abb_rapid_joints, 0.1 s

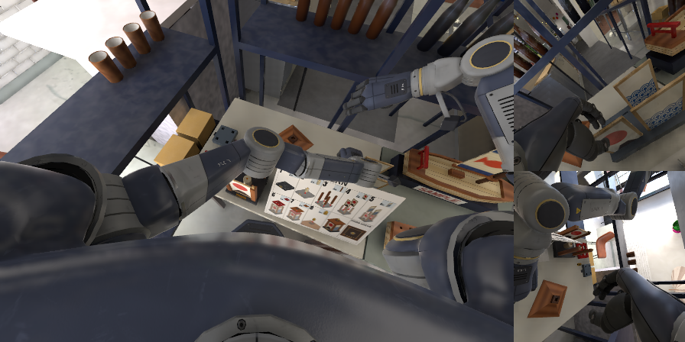R joints 66 78 -77 87 116 -77 -102, 502 -238 403, 47 17 -87, -34 94 0, 24, tips 15 27 124, 23 66 126, 7 66 125, -10 40 66, -22 39 59. L joints -47 65 -84 33 28 -61 84, 423 -309 169, 5 -1 -100, -96 26 -5, 23, tips 15 -28 124, 23 -66 125, 6 -66 125, -10 -40 66, -22 -39 60. Torso joints 749. Base. Head 8 67. Camera 91 5 806, 38 5 -92, 14 -99 0
T_ROB_R: MoveAbsJ [65.9,77.9,-76.7,87.4,115.8,-76.7,-102.0], vmax, fine, tool0;
T_ROB_R: g_MoveTo 24.4;
T_ROB_R: Set_thumb [14.9,26.8,124.2];
T_ROB_R: Set_index [23.5,66.3,125.8];
T_ROB_R: Set_middle [6.7,66.2,125.5];
T_ROB_R: Set_ring [-10.2,40.4,65.8];
T_ROB_R: Set_little [-21.7,39.4,59.5];
T_ROB_L: MoveAbsJ [-46.8,64.5,-84.0,32.6,28.5,-60.7,83.6], vmax, fine, tool0;
T_ROB_L: g_MoveTo 23.1;
T_ROB_L: Set_thumb [15.1,-27.9,124.4];
T_ROB_L: Set_index [23.3,-66.2,125.1];
T_ROB_L: Set_middle [6.3,-65.8,125.0];
T_ROB_L: Set_ring [-9.9,-40.2,66.2];
T_ROB_L: Set_little [-21.7,-39.0,59.9];
Set_torso [749.1];
Set_base [0.0,0.0,0.0];
Set_head [7.8,67.1];

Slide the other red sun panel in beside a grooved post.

T_ROB_R: g_MoveTo 25.2;
T_ROB_R: Set_thumb [14.8,26.6,124.2];
T_ROB_R: Set_middle [6.6,66.2,125.5];
T_ROB_R: Set_little [-21.5,39.5,59.5];
T_ROB_L: g_MoveTo 14.7;
T_ROB_L: Set_thumb [15.1,-32.1,124.4];
T_ROB_L: Set_index [23.3,-62.7,125.1];
T_ROB_L: Set_middle [6.3,-62.5,124.9];
T_ROB_L: Set_little [-21.5,-39.1,60.0];
